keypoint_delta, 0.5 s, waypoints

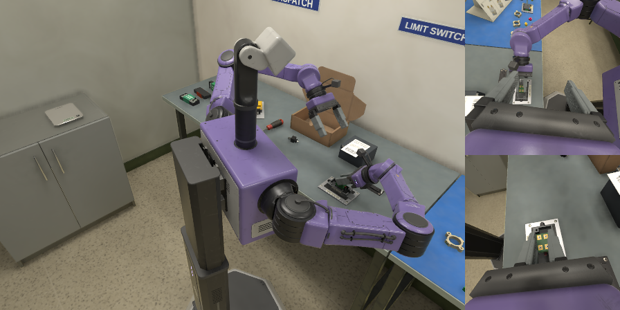R 419 878 933, -47 68 56, 76 0 64, 23. L 341 631 931, 38 66 -65, -85 -3 -53, 94. Base. Camera 942, -1 62 78, 100 2 0

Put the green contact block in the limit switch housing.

R499520502517499515482499485 L500500500 B500500500
